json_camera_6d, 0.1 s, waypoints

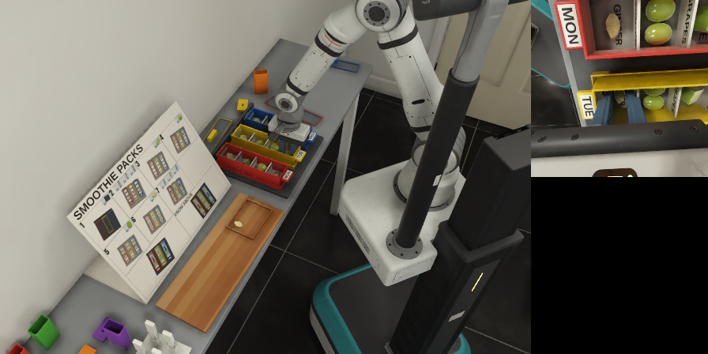R 66 -68 1548, 0 66 75, -91 -32 27, 18. Base. Camera 2003, 0 -66 -75
{"arm": {"position": [0.066, -0.068, 1.548], "rotation": [-0.423, 0.682, -0.596, -0.906, -0.322, 0.275], "gripper": 0.018}, "base": [0.000, 0.000, 0.000]}

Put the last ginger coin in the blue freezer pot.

{"arm": {"position": [0.066, -0.091, 1.521], "rotation": [-0.428, 0.681, -0.595, -0.904, -0.325, 0.279], "gripper": 0.018}, "base": [0.000, 0.000, 0.001]}
